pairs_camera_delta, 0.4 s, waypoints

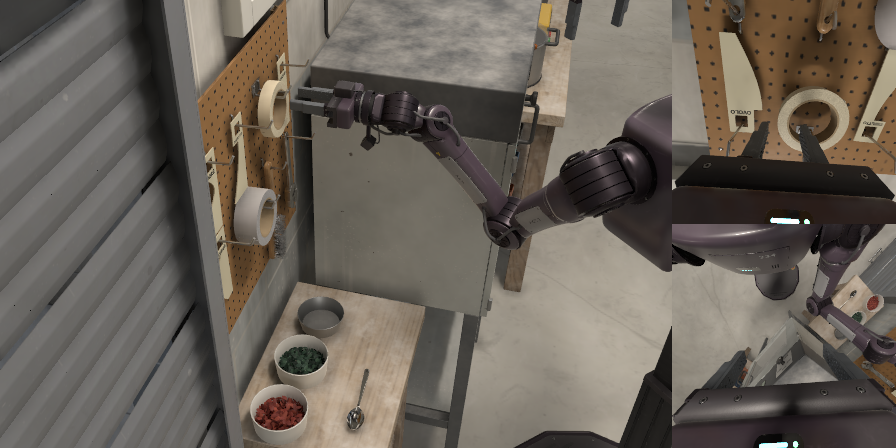R 496 -380 1441, 1 78 62, -87 31 -38, 110. L -73 -256 1530, -96 -17 22, -27 61 -75, 44. Camera 1422, 0 -78 -63

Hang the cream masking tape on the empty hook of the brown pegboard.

R: position x=+0 y=+0 z=+0 rotation rx=+0.0 ry=-0.1 rz=+0.1 | L: position x=+64 y=+11 z=-14 rotation rx=-0.1 ry=-0.1 rz=+0.0
